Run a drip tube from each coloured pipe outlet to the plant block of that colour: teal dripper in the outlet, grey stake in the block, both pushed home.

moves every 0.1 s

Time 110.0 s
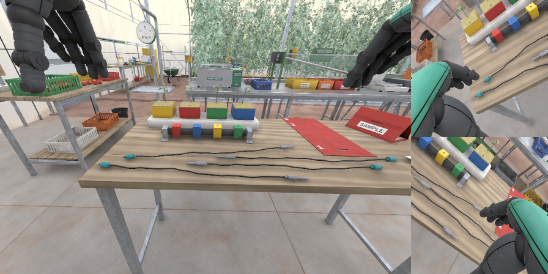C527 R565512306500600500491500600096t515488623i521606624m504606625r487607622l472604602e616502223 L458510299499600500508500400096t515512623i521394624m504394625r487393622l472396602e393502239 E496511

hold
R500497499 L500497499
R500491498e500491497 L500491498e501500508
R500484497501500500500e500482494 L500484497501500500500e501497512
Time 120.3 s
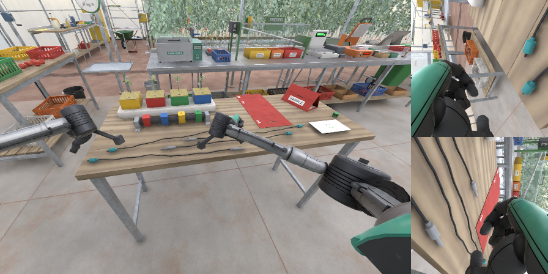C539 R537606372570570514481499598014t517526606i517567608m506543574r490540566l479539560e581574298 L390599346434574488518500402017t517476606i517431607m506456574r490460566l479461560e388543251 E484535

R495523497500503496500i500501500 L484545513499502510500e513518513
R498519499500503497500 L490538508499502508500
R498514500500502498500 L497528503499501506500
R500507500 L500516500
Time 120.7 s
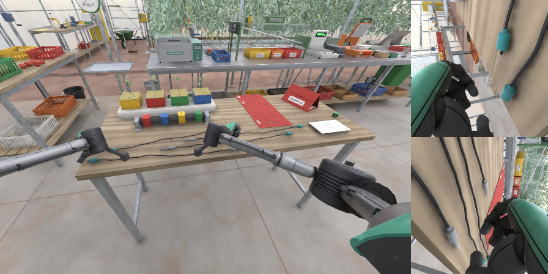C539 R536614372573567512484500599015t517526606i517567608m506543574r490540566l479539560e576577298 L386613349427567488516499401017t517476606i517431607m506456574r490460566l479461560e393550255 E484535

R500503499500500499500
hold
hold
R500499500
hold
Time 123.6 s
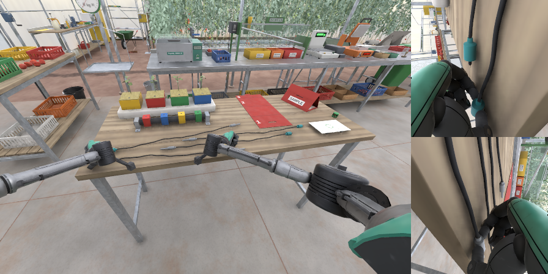C539 R536625373573567512485500599003t517533607i518559609m506543574r490540566l479539560e574580297 L387625351426567490513500401006t517469607i518440608m506457574r490460566l479461560e397557258 E484535

R500496499t502512493i503488492m500500497r500500497l501500497 L500495499t502489494i503511493m500500497r500500497l500500497
R500489500t502514492i503486491m500500497 L500488500t502486492i503514491m500500497r500500497
R500482500t501509496i500490494m500500497r500500497l501501497 L500482500t501491495i501510494m500500497r500500497l501500497e495489499
R500479500t501505498i498493496m500500497r500500497 L500479500t500495498i499507496m500500497r500500497e495487499
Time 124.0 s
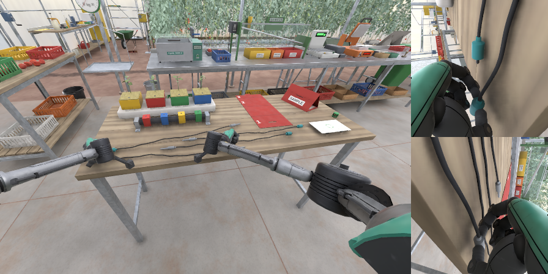C539 R536621372573567512484500599002t518534606i519558608m506543571r490540563l479540557e575579297 L387621350426567490513500401004t518467605i520440607m506457571r490460563l479461557e396554257 E484535

R500480500t501506497m500500497r500500497l500500498 L500481500m500500497r500500497l501499498
R501487500m500500497r500500497l500500498 L500487500m500500497r500500497l500500498
Rm500500497r500500497l500500498 Lm500500497l500500498
Lm500500497r500499497l500500498
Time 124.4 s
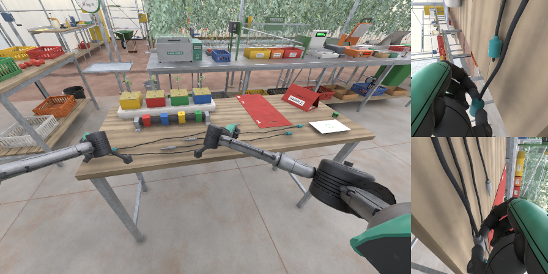C539 R536616372573567512484500599002t518534606i519558608m506544567r490540559l479540554e576577298 L387616350426567490513500401004t518467606i518440607m506457567r490460559l479461554e395552257 E484535

Rm500500497r500501498l500501498
Lm500499497l500499498
R500498500 L500498500
R500490500500501502500m500501499r500501499l500501499 L499490500500501496500r499499499l500499499
R500480500500501504500 L499479500500502490500
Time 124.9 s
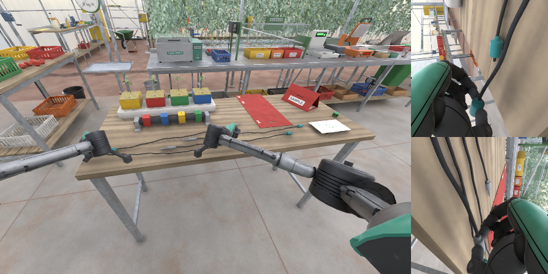C539 R536615372572568511485500599002t518534606i519558608m506544564r490541557l478541552e576577298 L387615350428568491513500401005t518467606i518440607m506456563r490459557l478460551e394551256 E484535

R501470500501501507500 L498469499500503485500t500494497i502508496r500498499l500499499
R501464499501502508500m500501499r499501499 L498463499499503482500t500495497
R500461499500502509500e507487505 L497460499499503481500t500493496i502509495m500499500l500499500
R497462500500502510500 L498461499499503481500t500492496i501511494
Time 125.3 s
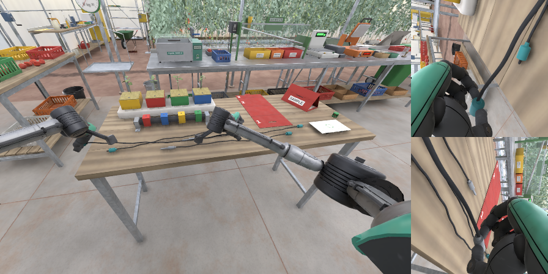C539 R536601372565575510487498599003t518534606i519558608m506545562r490542556l478542551e579573299 L387601350445583492508497400005t518467606i519440608m506455563r490457556l478458551e388545250 E484535

R492463501500502511500 L498463498500504481500t501490495i502512493e489484485
R486466500500503512500 L498465497500504480500
R476468499501503514500 L499468495499503480500
R466472499501503516500 L500473492498503481500t500491495m500500499r499499499
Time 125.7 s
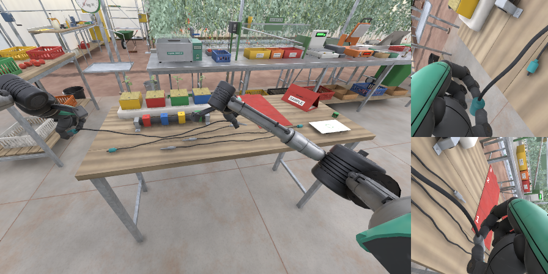C539 R529587372551586509491495599003t518534606i519558608m506545562r490542556l478542551e577570302 L387587349470595494502494400005t518467606i521440607m506455563r490457556l478458551e384540244 E484535

R459476499501503518500 L500476491499503482500t500496498i499507496l500500499
R454479499501504519500 L500480490499503482500
R452480499501504519500 L501482489499503482500
R452481499501503519500 L501481489499503483500l501500500
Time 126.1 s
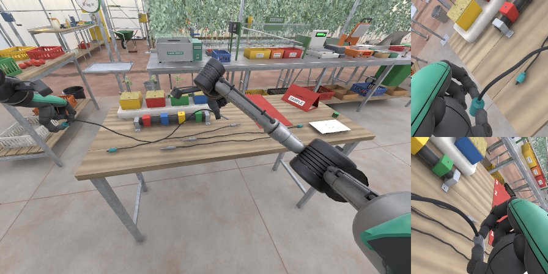C539 R510578372527596507498493600003t518534606i519558608m506545562r490542556l478542551e564570305 L389578345495600494496493400005t518467606i518439607m506455562r490457555l478458550e382539240 E484535

R453481499502503519500e471496506 L501481489500503483500
R453481499502504519500 L501482489500503483500
R452481498501503519500t500507496i501492495r500501499 L501482489499503483500l500500501
R452482498501503519500 L501482489499503483500
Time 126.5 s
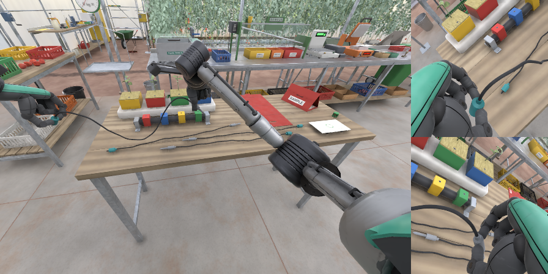C539 R489571371500600508505492600003t518534606i519558608m506545562r490542556l478542551e551568307 L390571340519598493490495401005t518467606i518440607m506455562r489457555l478458550e380539237 E484535

R453482499501503519500t500509495i502490494 L501482490499503483500
R453482499502504520500t500507496i502492495e481489502 L501482490499503483500
R453482498502504520500t500509495i502490494e489481506 L502482490499503483500
R453482499502504519500t501511494i502488493e491479506 L502483489499503483500
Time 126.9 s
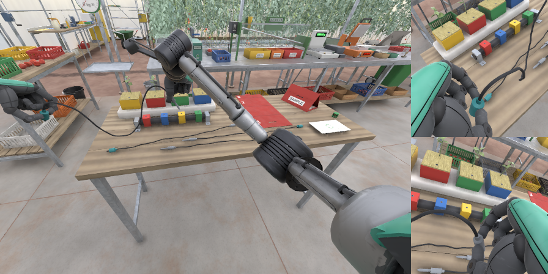C539 R468563370473596510513493599003t518534606i519558608m506545562r490543556l478542551e542564308 L392563336542591491485497401005t518467606i518440607m506455562r489457555l478458551e380540236 E484535

R453483499501503519500t501513493i502487492e484486502 L502484489499503483500
R452482498501503520500t501514492i501485490e477493498 L501482489499503483500
R452483498502503520500t502516491i500484489e474497495 L501483490499503483500
R453484498502503519500 L501484490499503483500
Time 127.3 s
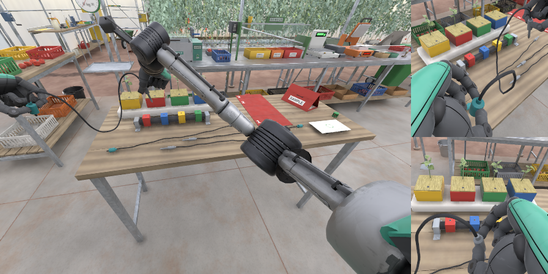C539 R447555370449585513519497598003t517534606i519558608m506545562r490543556l478542551e533559307 L393555332562578488481500402005t518467606i518440607m506455562r489457555l478458551e380541236 E484535

R460486498501503516500 L502486491500503485500
R469489499501503513500e484495496 L502489493500502489500
R483493500501502508500e494495499 L501494496499501494500
Rt502512493i501487491l500500499
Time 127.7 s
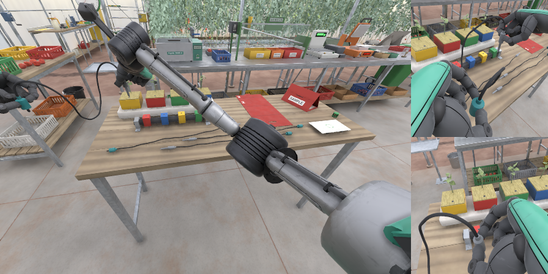C539 R433551369435574515523500597003t517534606i520558608m506545562r490543556l478542551e526557305 L394551329573567486478503402005t518467606i518440607m506455562r489457555l478458551e380542236 E484535

Rt502507496i501491495m500500499r500501499
Rt502505497i498493495
hold
Rm500500501
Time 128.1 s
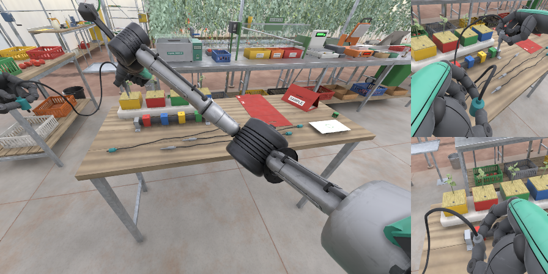C539 R433551369434573516523500597003t519534606i519558608m506545561r490544555l478542550e526557305 L394551329573566485478502402005t518467606i518440607m506455562r489457555l478458551e380542237 E484535

hold
hold
hold
hold
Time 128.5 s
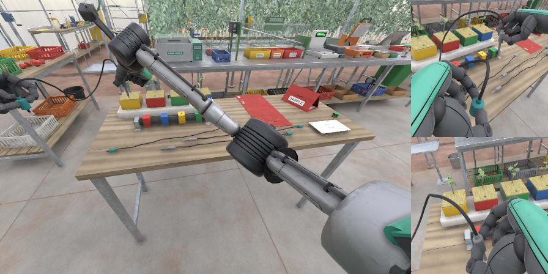C539 R433551369434574516523500597003t519534606i519558607m506545563r490544555l478542550e526557305 L394551329573566485478502402005t518467606i518440607m506455562r489457555l478458551e380542237 E484535

hold
B502500500
B506499499
B511498498
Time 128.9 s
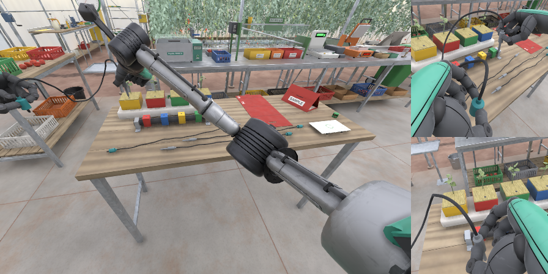C539 R433550370434574516523500597003t519534606i519558607m506545563r490544555l478542550e526557306 L394551329573566485478503402005t518467606i518440607m506455562r489457555l478458551e380542237 E484535

B516497497
B520497497
B524496496
B528496496
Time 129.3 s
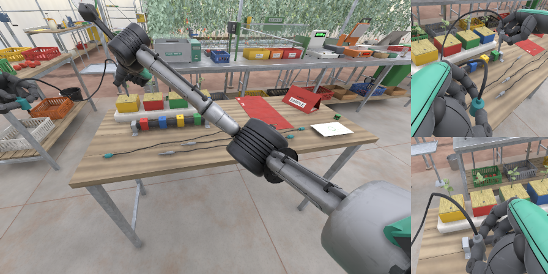C539 R433551370434574516523500597003t519534606i519558607m506545563r490544555l478542550e526557305 L394551329573566485478503402005t518467606i518440607m506455562r489457555l478458551e380542237 E484535

B531495495
B534495495
B536494494
B538494494
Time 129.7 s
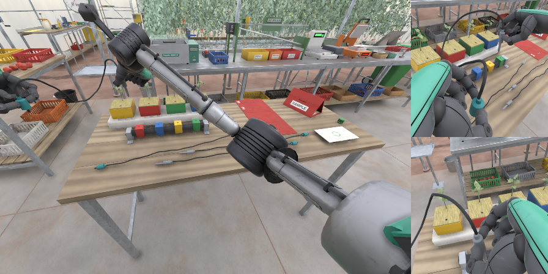C539 R433551370434574516523500597003t519534606i519558607m506545563r490544555l478542550e526557306 L394551329573566485478503402005t518467606i518440607m506455562r489457555l478458551e380542237 E484535

B540493494
B540493494
B540494494
Rt499506496i501493496r500500501l501500501 B539494494
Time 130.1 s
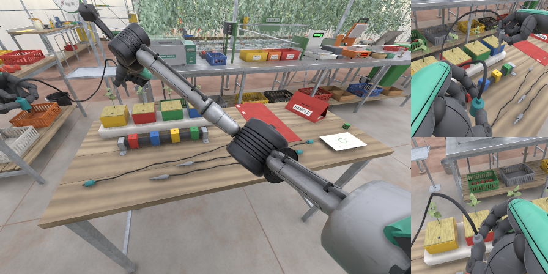C539 R433551369434574516523500597003t519534606i519558607m506545563r490544555l478542550e526557305 L394551329573566485478502402005t518467606i518440607m506455562r489457555l478458551e380542236 E484535

B539494494
B537494494
B535495494
B532495495
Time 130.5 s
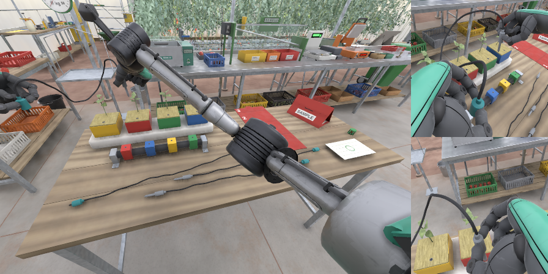C539 R433551369434574515523500597003t519534606i519559608m506545563r490544556l478542551e526557305 L394551329573566485478502402005t518467606i518440607m506455562r489457555l478458551e380542236 E484535

B528495495
B525496496
L501498498 B521497497
Lt499496498 B517497498
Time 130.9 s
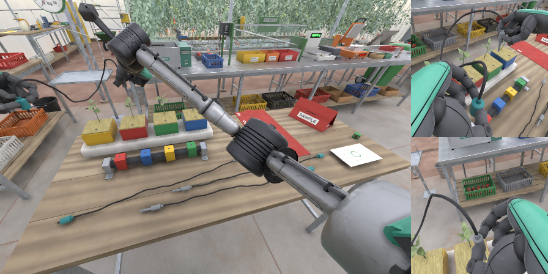C539 R433551369434574515523500597003t519534606i519559608m506545563r490544556l478542551e526557305 L394551329573566485478502402005t518467606i518440607m506455562r489457555l478458551e380542236 E484535

B511498498
B507499499
hold
hold
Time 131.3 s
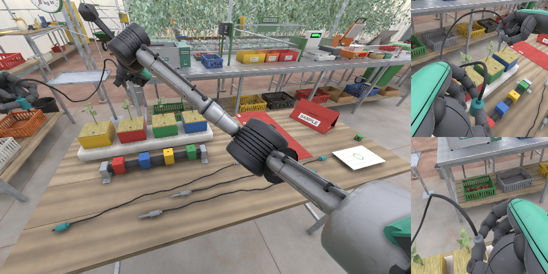C539 R433551369434574515523500597003t519534606i519559608m506545563r490544556l478542551e526557305 L394551329573566485478502402005t517467606i518440607m506455562r489457555l478458551e380542236 E484535

hold
hold
hold
hold
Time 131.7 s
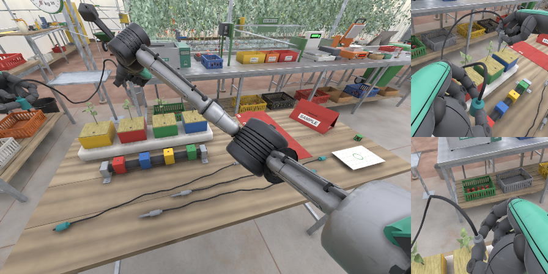C539 R433551369434574516523500597003t519534606i519559608m506545563r490544556l478542551e526557305 L394551329573566485478503402005t517467606i518440607m506455562r489457555l478458551e380542237 E484535

hold
hold
hold
hold
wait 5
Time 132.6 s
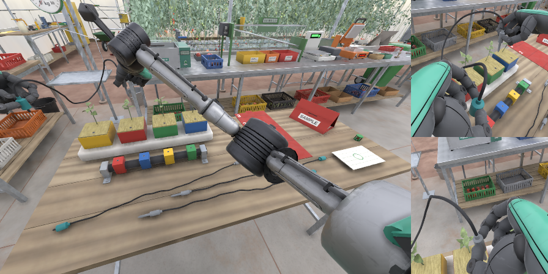C539 R433551370434574516523500597003t519534606i519559608m506545563r490544556l478542551e526557305 L394551329573566485478503402005t517467606i518440607m506455562r489457555l478458551e380542237 E484535

R501512500 L501508500
R501525501 L501518501
R502539502 L501528503500501500500
R502545502 L502532503
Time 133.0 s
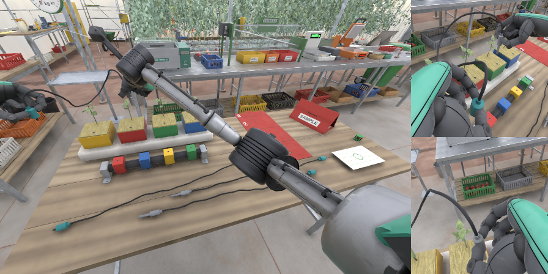C539 R433562370434574516523500597003t519534606i519559608m506545563r490544556l478542551e528563304 L394559330573566485477502403005t517467606i518440607m506455562r489457555l478458551e380545236 E484535

R502550503 L502531503
R502547502e509520494 L502526502
R501539500 L501515501
R501528500 L501506500
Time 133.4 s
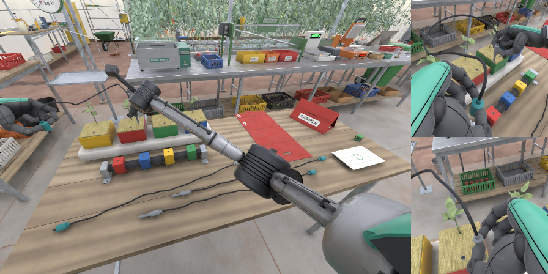C539 R434581371434574516523500597003t519534606i519559608m506545563r490544556l478542551e532572302 L395568330573566485477503403005t517467606i518440607m506455562r489457555l478458551e381549236 E484535

R501515500
R501505500 L500500500500501500500
hold
hold
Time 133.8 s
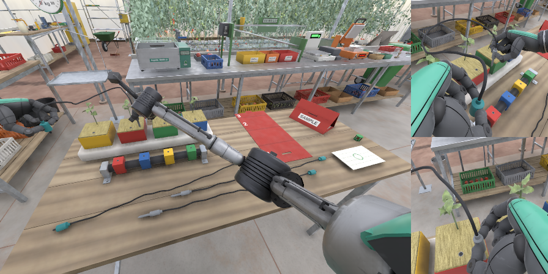C539 R434583371434574516523500597003t519534606i519559608m506545563r490544556l478542551e532573301 L395569331573566484476503403005t517467606i518440607m506455562r489457555l478458551e381549237 E484535

L500499499
hold
hold
R500498499
hold
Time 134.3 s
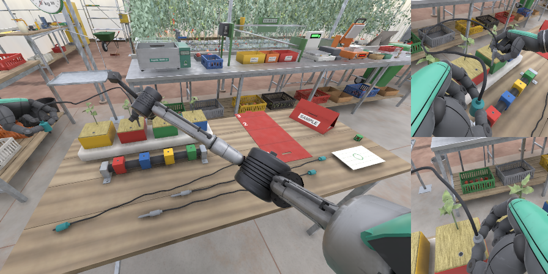C539 R434583371434574516523500597003t519534606i519559608m506545563r490544556l478542551e532573301 L395568330573566484476503403005t517467606i518440607m506455562r489457555l478458551e381549237 E484535

hold
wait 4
R497500501501500500500
R492501502502500501500
R488502503502500502500
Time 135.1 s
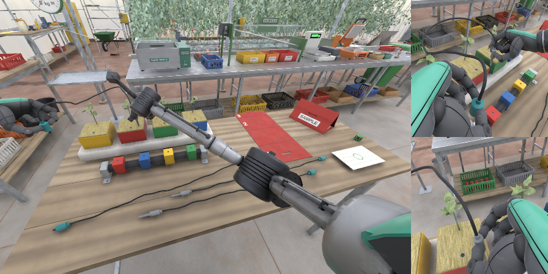C539 R433583371434573517523499597003t519534606i519559608m506545563r490544556l478542551e531573301 L395568330573566484476503403005t517467606i518440607m506455562r489457555l478458551e381549237 E484535

R485502504503500503500
R484502504503500503500t499506497i501492496
R484502504503500503500e491493500
R487502503503500502500e494491502
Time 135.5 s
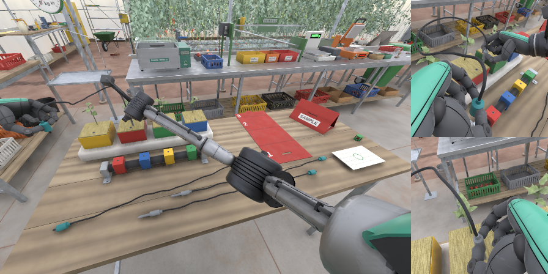C539 R426584373431570519523496597003t518534606i519559608m506545563r490544556l478542551e527571300 L395568330573566484476503403005t517467606i518440607m506455562r489457555l478458551e381549237 E484535

R490501503503500502500e496492503
R495501501e498494503
R498502500e501496502
R500503500e502497502
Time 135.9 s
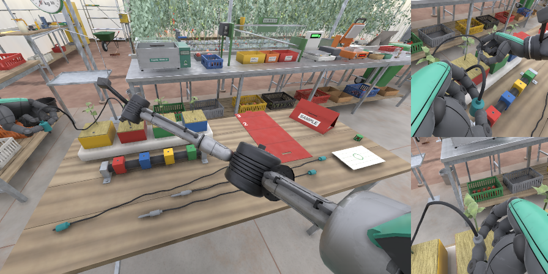C539 R423585374430568521523494597003t518534606i519559608m506545563r490544556l478542551e526569301 L395568330573566484476503403005t517467606i518440607m506455562r489457555l478458551e381549237 E484535

R501504500e502497503
R501504500
R500504500
R500505500
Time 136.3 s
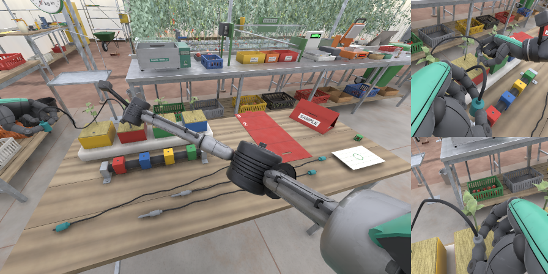C539 R423587374430568521523494597003t518534606i519559608m506545563r490544556l478542551e526568301 L395568330573566484476503403005t517467606i518440607m506455562r489457555l478458551e381549237 E484535

R500503500
R501502500
hold
hold
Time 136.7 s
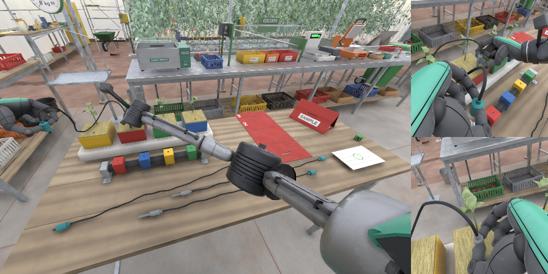C539 R423588374430568521523494597003t518534606i519559608m506545563r490544556l478542551e526569301 L395568330573566484476503403005t517467606i518440607m506455562r489457555l478458551e381549237 E484535

hold
hold
hold
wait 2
R500503500t500507496i501491495
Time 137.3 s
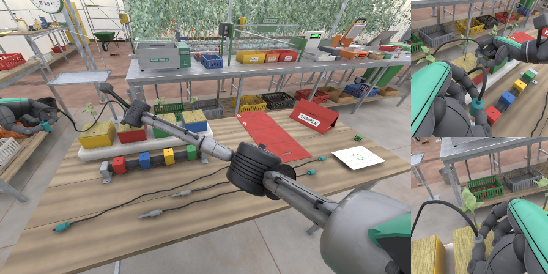C539 R423588374430568521523494597003t518534606i519559608m506545563r490544556l478542551e526569301 L395568330573566484476503403005t517467606i518440607m506455562r489457555l478458551e381549237 E484535

R500507500t500509495i501489494
R500508500t500510495i502489494
R500506500t501512494i503487493
R500506500t501513493i503486492
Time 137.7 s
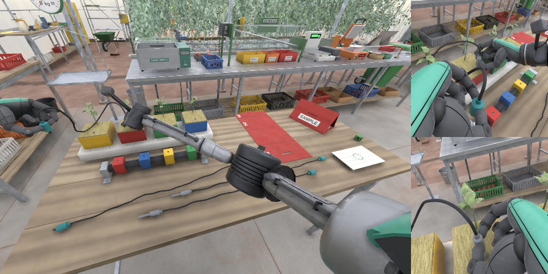C539 R423591374430568521523494597003t518534606i522558608m506545563r490544556l478542551e526570301 L395568330573566484476503403005t517467606i518440607m506455562r489457555l478458551e381549237 E484535

R500507500t501516492i502484491
R500507500t501518489i500482489
R499508500t501521487i504480487
R499509500t502523484i505478484
